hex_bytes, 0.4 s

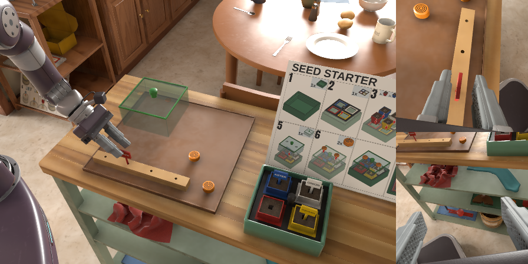R -22 584 67, -1 50 86, 100 4 -1, 94. L -236 673 622, 66 69 -28, -39 -1 -92, 28. Base. Camera 1609, -3 71 71, 100 4 0

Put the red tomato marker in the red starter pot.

7FF8068028008008000007928018BF800800800B32800800800
